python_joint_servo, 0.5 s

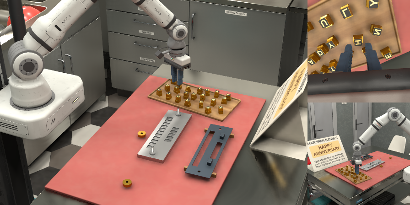R joints -46 44 94 -1 41 -18, 468 414 944, 1 0 -100, -90 44 -1, 23. Torso joints 587. Base. Camera 1153 -1273 1982, -36 77 -53, 91 41 -2
arm.servo_j([-0.795, 0.767, 1.646, -0.010, 0.721, -0.311])
arm.gripper.move(0.023)
torso.move(0.587)
base.move(0.000, 0.000, 0.000)

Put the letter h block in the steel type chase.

arm.servo_j([-0.791, 0.784, 1.653, -0.009, 0.697, -0.306])
